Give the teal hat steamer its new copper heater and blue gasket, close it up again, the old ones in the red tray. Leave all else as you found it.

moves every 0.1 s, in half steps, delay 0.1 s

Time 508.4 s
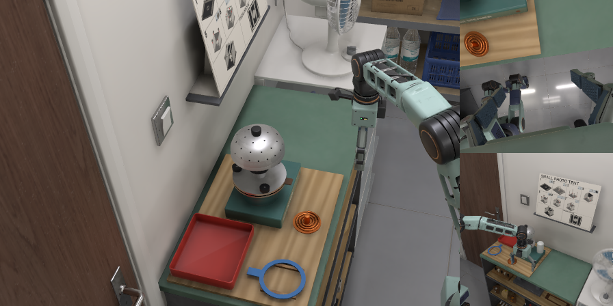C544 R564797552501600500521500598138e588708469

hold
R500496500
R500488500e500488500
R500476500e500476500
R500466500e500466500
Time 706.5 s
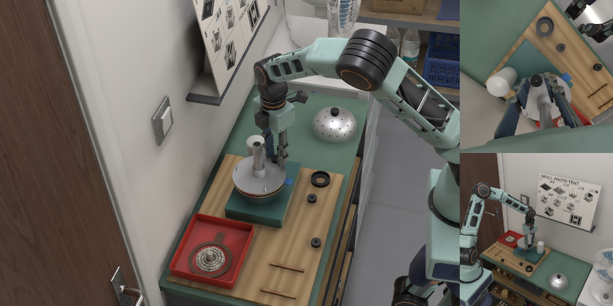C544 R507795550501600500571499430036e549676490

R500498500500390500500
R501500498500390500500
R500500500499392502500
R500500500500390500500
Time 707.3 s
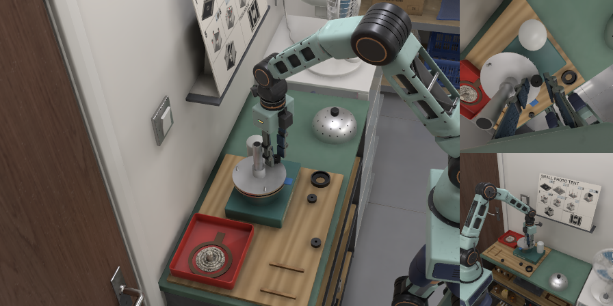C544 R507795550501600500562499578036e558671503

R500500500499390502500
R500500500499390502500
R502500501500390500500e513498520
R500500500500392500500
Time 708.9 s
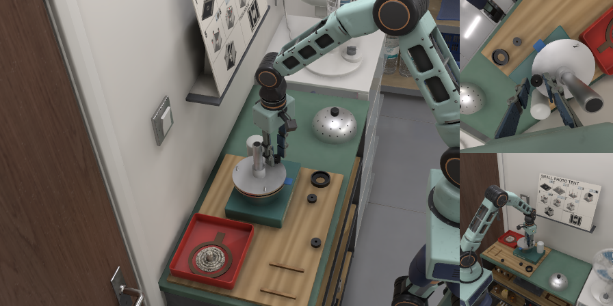C544 R507795550501600500428501430029e571670523

R500502500500500500500
hold
R500502500500508500500
R500502500500548500500
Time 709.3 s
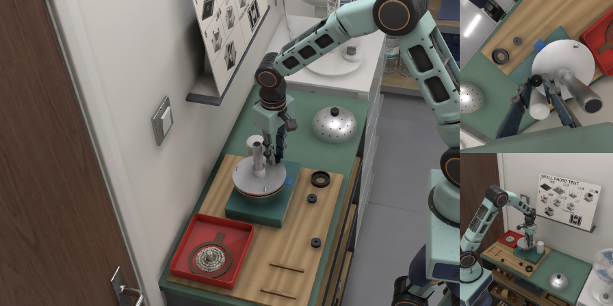C544 R507795549501600500429501430026e571670523

R500502500500592500500
R500502500500610500500
R500502500499616502500
R500502500499616502500e482498468
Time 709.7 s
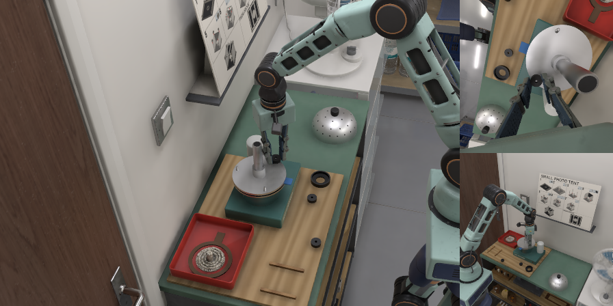C544 R507795550501600500402501479026e568670519

R500502500500616500500
R500502500500616500500
R500502500500616500500
R500502500500614500500
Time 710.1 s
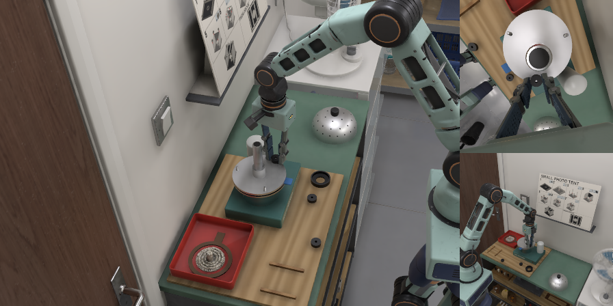C544 R507795550501600500421501561026e565669513

R500502500500614500500
R500502500500616500500
R500502500500614500500
R500502500500616500500
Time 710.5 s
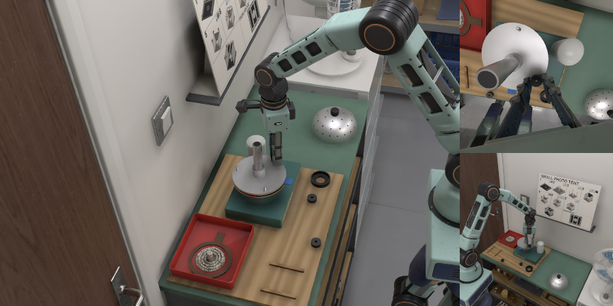C544 R507795550500600500496500600026e561670507

R499502502500614500500
R499502502498614499500
R499502502498614499500e476510469
R499502502500616500500
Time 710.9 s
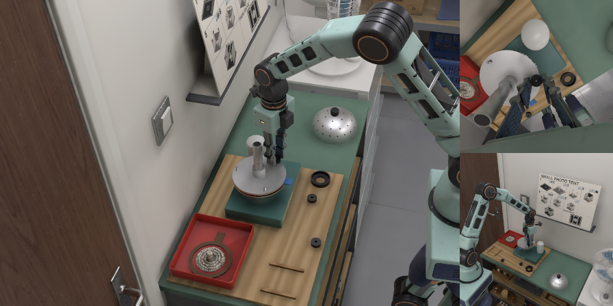C544 R507795550501600500573500568026e558671502

R500502500500614500500
R499502502500614500500
R500502500500614500500
R500502500500614500500
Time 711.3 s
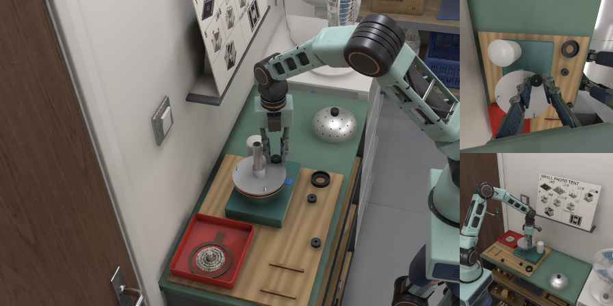C544 R507795550501600499599499488026e553673495

R500502500500614500500
R500502500500614497500e472524464
R500502500500614497500
R500502500498612499500
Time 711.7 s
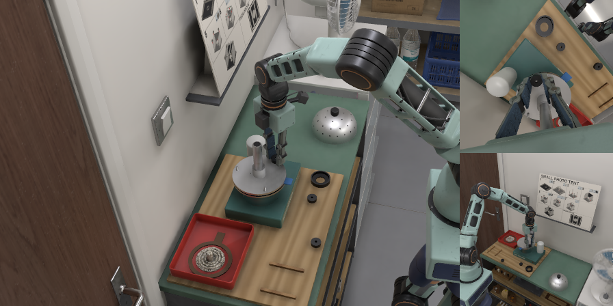C544 R507795550500600500554499416026e548677488

R500502500498614499500
R500502500498614499500
R500502500498614499500
R500502500498614499500e472536468
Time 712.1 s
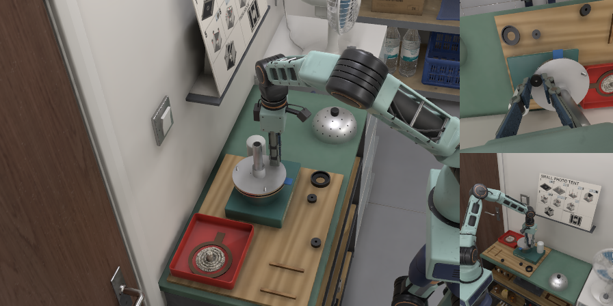C544 R507795550500600500472500404026e543682482

R500502500498606499500
R500500500498566499500
R500500500498524499500
hold
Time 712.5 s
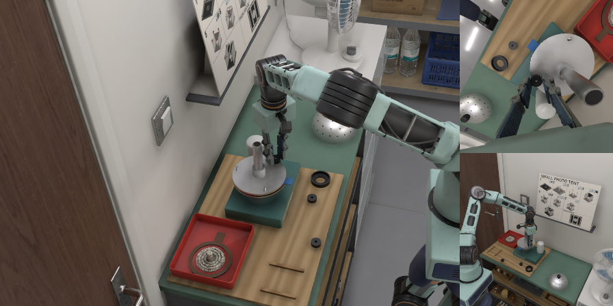C544 R507795550500600500416500446026e539688476

hold
R500500500500500500510
hold
hold
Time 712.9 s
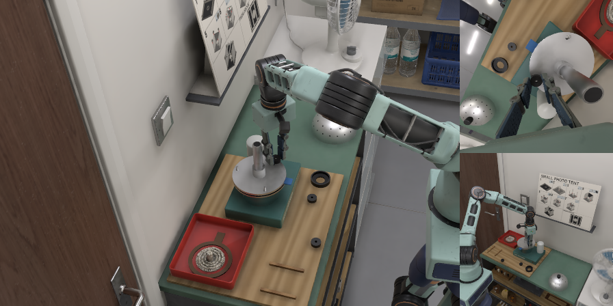C544 R507795550501600500415500448027e538688476

hold
R500500500500492500500
R500502500500452500500
R500500500500412500500
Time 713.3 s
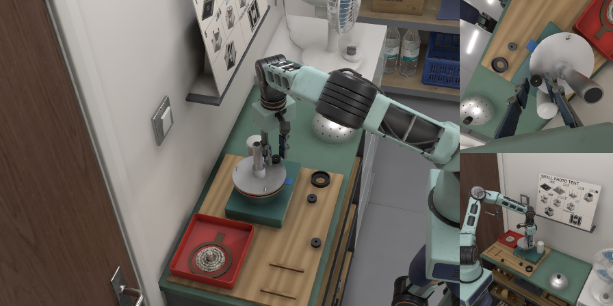C544 R507795550501600500416500446036e539688476

R500500500500394500500
R500500500500390500500
R500500500502390501500
R500498500500388503500
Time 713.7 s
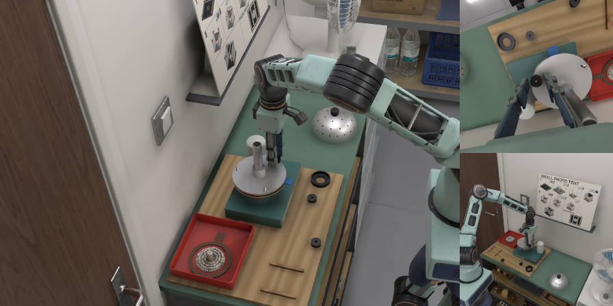C544 R507795550501600500474500403036e543682482

R500500500499390502500e519478527
R502500501500390500500
R500500500500390500500
R500500500500390500500
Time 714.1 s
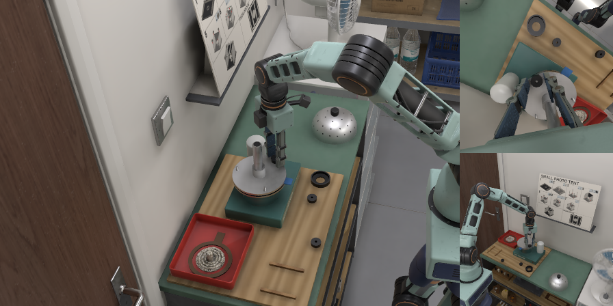C544 R507795550501600500555499417036e548677488

R500500500500390500500
R500500500500392500500
R500500500502392501500
R500498500499390502500
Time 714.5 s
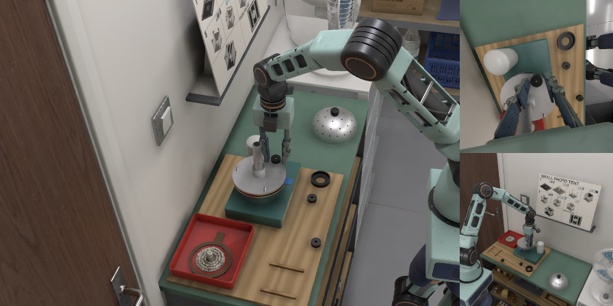C544 R507795550501600500599499485036e552673495

R500500500500390500500
R500500500500390500500
R501500498500390500500
R500500500500392500500
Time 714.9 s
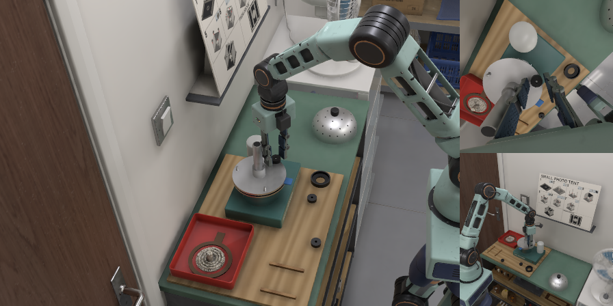C544 R507795549501600500577499564036e557671501

R500500500500390500500
R500500500500388500500
R502500501500390500500
R500500500500392500500e513498520
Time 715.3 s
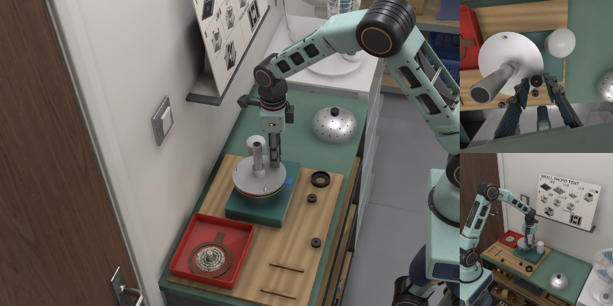C544 R507795549501600500503500600036e561670507

R500500500500392500500
R500500500500390500500
R500500500500390500500
R500500500500390500500
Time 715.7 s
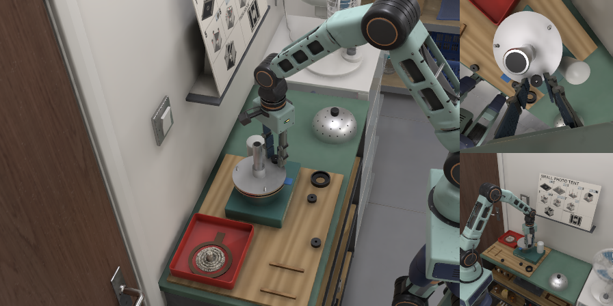C544 R507795549501600500428501570036e564669512

R500500500500390500500
R500500500500388500500
R500500500500390500500
R500500500500394500500
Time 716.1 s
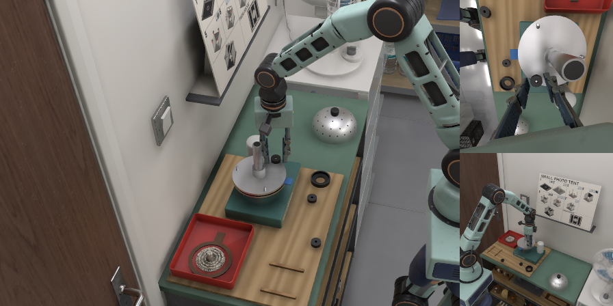C544 R507795549501600500400501493036e568669518

R500500500500414500500
R500500500498440499464
R500500500498466499500
hold
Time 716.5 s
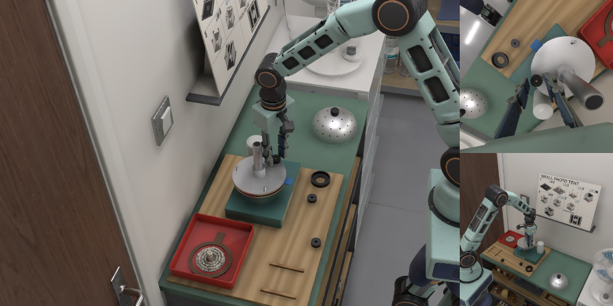C544 R507795549501600500425501434033e570670523

hold
hold
hold
R500500500499508502500
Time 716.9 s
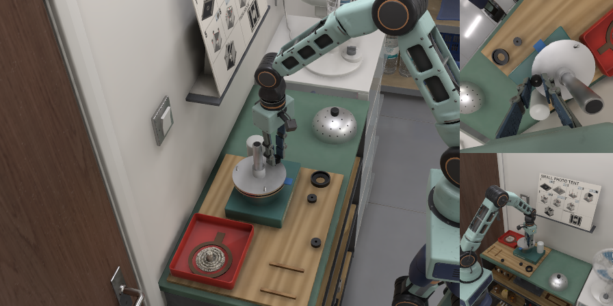C544 R507795549501600500429501430026e570670523

R500502500499548502500
R500502500500592500500
R500502500500612500500e483496467
R500502500502614501500
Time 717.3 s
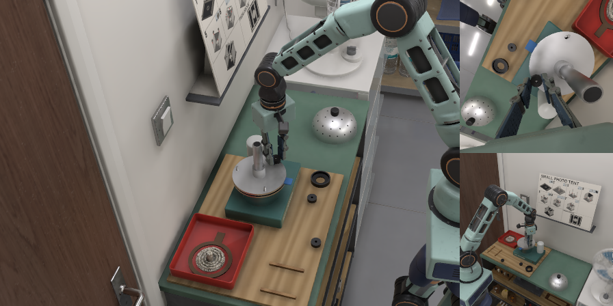C544 R507795549501600500409501459025e569670521

R500502500502612501500
R500502500500616500500
R500502500500614500500
R500502500500614500500
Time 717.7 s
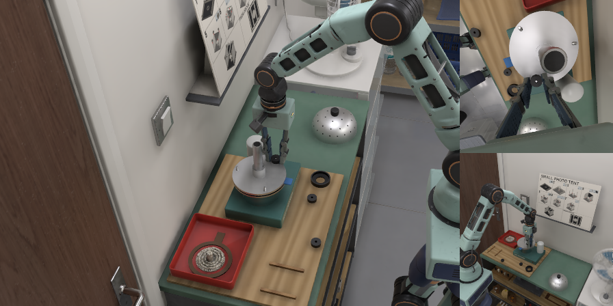C544 R507795550501600500410501543025e565669514

R500502500500612500500
R500502500500614500500
R500502500500616500500
R500502500500614500500
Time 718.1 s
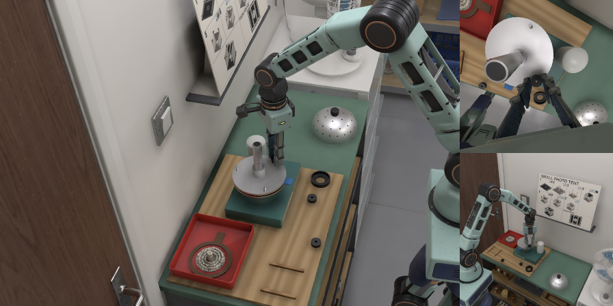C544 R507795550500600500475500597025e562670509

R500502500500614500500
R500502500498614499500e477508467
R500502500498614499500
R500502500500614500500
